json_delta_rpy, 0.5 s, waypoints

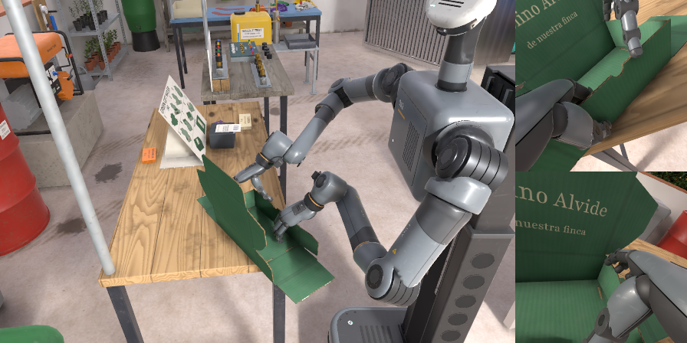R 551 -136 881, 2 28 -96, 100 6 4, 96, tips 17 -32 111, 31 123 112, 6 124 113, -20 124 110. L 405 -64 823, 2 -19 -98, -96 -28 3, 17, tips 24 -50 120, 27 -83 124, 6 -84 124, -16 -90 121. Base. Camera 451 849 1655, 5 -83 -55, -100 -4 -3

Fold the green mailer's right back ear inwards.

{"right": {"position": {"x": -1.8, "y": 0.0, "z": 1.0}, "rotation": {"roll": 0.0, "pitch": 0.5, "yaw": 0.0}, "thumb": {"thumb_x": -0.7, "thumb_y": 5.2, "thumb_z": 3.3}, "index": {"index_x": 0.0, "index_y": 0.1, "index_z": -0.1}, "middle": {"middle_x": 0.0, "middle_y": -1.0, "middle_z": 2.0}, "ring": {"ring_x": -0.3, "ring_y": 0.0, "ring_z": 0.0}}, "left": {"position": {"x": 2.7, "y": 1.8, "z": -12.9}, "rotation": {"roll": -1.7, "pitch": 2.0, "yaw": 0.1}, "grip": 0.02, "thumb": {"thumb_x": 1.1, "thumb_y": -10.2, "thumb_z": -5.4}, "index": {"index_x": -0.2, "index_y": -0.2, "index_z": 0.0}, "middle": {"middle_x": 0.0, "middle_y": 0.7, "middle_z": 0.2}, "ring": {"ring_x": -0.5, "ring_y": -2.7, "ring_z": 1.0}}}
